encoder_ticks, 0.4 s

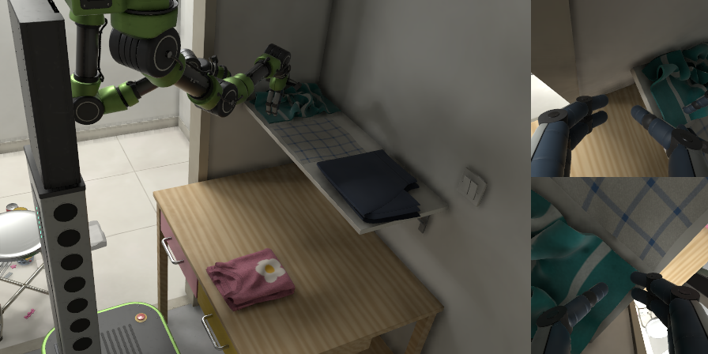R joints -31 45 53 9 -59 167, 675 156 1126, -2 0 -100, -73 -68 2, 28, tips 0 -23 146, 12 22 147, -12 22 147. L joints -5 -14 130 -3 -50 148, 520 243 1167, 49 35 -80, 83 -47 31, 28, tips 0 23 146, 12 -22 146, -12 -22 147. Torso joints 842. Base. Camera -280 -1381 2104, 43 69 -58, 88 -46 10
1694,2558,2647,2150,1374,3945,28,0,-23,146,12,22,147,-12,22,147,1990,1885,3525,2008,1480,3736,28,0,23,146,12,-22,146,-12,-22,147,842,0,0,2048

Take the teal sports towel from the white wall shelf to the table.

1693,2559,2629,2152,1391,3942,28,0,-23,146,12,22,147,-12,22,147,1990,1885,3525,2008,1480,3736,28,0,23,146,12,-22,146,-12,-22,147,842,0,0,2048
